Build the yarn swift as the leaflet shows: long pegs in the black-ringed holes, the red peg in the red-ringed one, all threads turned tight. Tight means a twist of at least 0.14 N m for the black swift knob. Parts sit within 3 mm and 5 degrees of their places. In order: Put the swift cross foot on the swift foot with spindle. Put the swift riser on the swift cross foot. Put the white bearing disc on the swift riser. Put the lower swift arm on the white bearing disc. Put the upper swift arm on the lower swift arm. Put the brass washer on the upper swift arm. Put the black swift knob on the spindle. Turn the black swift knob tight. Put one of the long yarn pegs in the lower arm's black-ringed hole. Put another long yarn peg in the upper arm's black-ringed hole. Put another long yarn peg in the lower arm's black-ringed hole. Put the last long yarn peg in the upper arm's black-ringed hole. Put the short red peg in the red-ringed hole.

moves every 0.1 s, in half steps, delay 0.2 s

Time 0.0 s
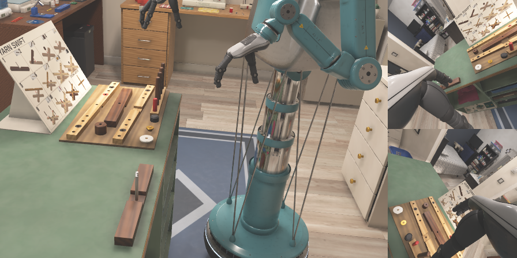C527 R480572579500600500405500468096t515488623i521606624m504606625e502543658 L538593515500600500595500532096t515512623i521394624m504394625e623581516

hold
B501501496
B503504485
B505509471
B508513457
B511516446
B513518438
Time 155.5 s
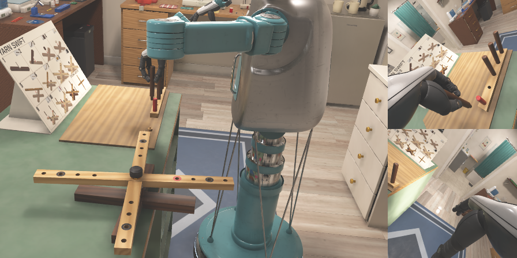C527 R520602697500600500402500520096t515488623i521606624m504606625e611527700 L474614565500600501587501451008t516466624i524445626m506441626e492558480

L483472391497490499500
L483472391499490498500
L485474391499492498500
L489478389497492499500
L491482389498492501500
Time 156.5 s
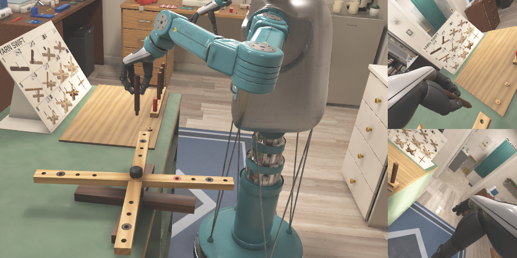C527 R520602697500600500402500520096t515488623i521606624m504606625e611527700 L468603507501600500593499464008t516466624i524445625m506441626e542561447

L502498385500492500500e564518497
L503498387500490500500e555514500
L505502386497488499500e545512501
L505502386497488499500e537510502
L505504386497490499500e529506503
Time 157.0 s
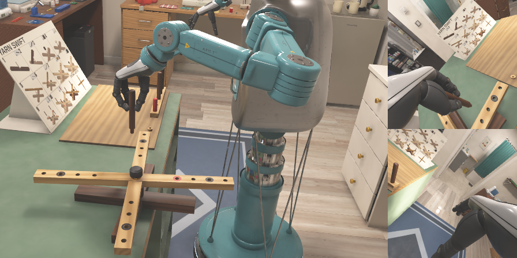C527 R520602697500600500402500520096t515488623i521606624m504606625e611527700 L469602477501600500596499472008t515466625i523445625m506441626e559565446

L507506387497490499500e522506503
L507508387497488499500e513506502
L507508387500488500500
L509508387500490500500
L511510386497490499500
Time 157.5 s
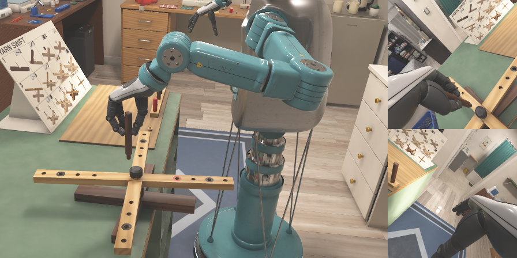C527 R520602697500600500402500520096t515488623i521606624m504606625e611527700 L471604447502600500598498482008t515466625i523445625m506441626e564567446

L510510389497490499500
L509512393497490499500
L511512397498490501500e473500497
L510510414498492501500e469502502
L506508439497494499500
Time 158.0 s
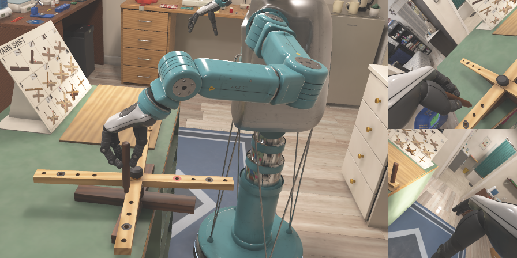C527 R520602697500600500402500520096t515488623i521606624m504606625e611527700 L475607418503600500599497490008t515466625i523445625m506441626e559566446

L503504465
hold
Lt501493498i500503499
Lt501494498i500502499m500504498
hold
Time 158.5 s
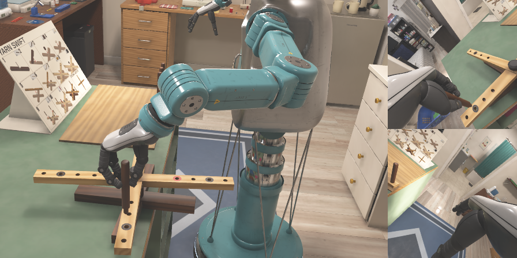C527 R520602697500600500402500520096t515488623i521606624m504606625e611527700 L476608409503600499600497493008t515466625i524445625m506441626e555566446

L500502500
L501516497i499502500
L503530497
L504536499
L502530499
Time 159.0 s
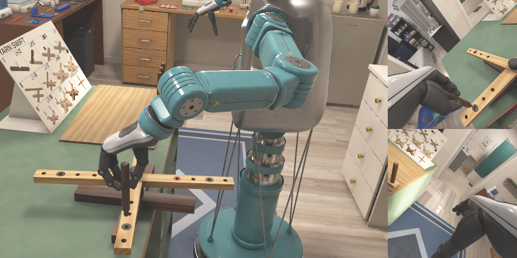C527 R520602697500600500402500520096t515488623i521606624m504606625e611527700 L476611408504600499600496493008t515466624i524444626m506441625e555566446

L500518500
hold
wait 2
L499500503
L498504505
L498508505
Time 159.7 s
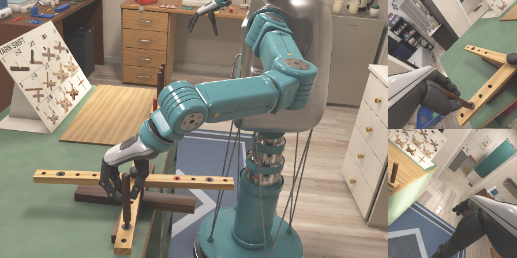C527 R520602697500600500402500520096t515488623i521606624m504606625e611527700 L476615408503600499600497493008t515466624i524444626m506441625e556567446

L499512503
L500520500
L500522500
L494514500
L487504500
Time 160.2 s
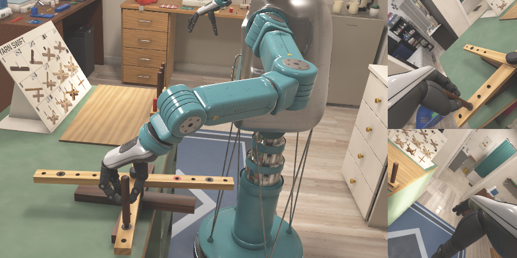C527 R520602697500600500402500520096t515488623i521606624m504606625e611527700 L476619409503600499600496493008t515466624i524444626m506441625e556567446

L483500500
L481500500
L482500502t499494499i499503499m500504499
L486500503
L492500501
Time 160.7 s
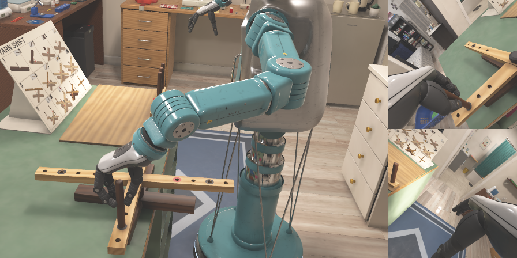C527 R520602697500600500402500520096t515488623i521606624m504606625e611527700 L472620409503600499600496493008t515466624i524444626m506441625e552566446

hold
hold
hold
hold
Lt500497499i500501499m500502499
